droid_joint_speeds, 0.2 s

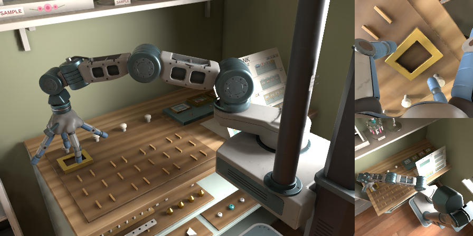R joints -24 -28 69 38 0 73 52, 546 492 58, -1 -1 -100, 100 1 -1, 90, tips 0 -54 158, 124 0 138, 0 54 157, -123 0 139. Torso joints 547. Base. Camera -375 694 645, 72 -51 -48, -59 -80 -4

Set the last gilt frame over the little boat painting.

[-0.07, 0.07, 0.08, -0.07, 0.01, 0.00, -0.01, 0.44, 0.000, 0.000, 0.000, 0.000, 0.000, 0.000, 0.000, 0.000, 0.000, 0.000, 0.000, 0.000, 0.000, 0.000, 0.000, 0.00]
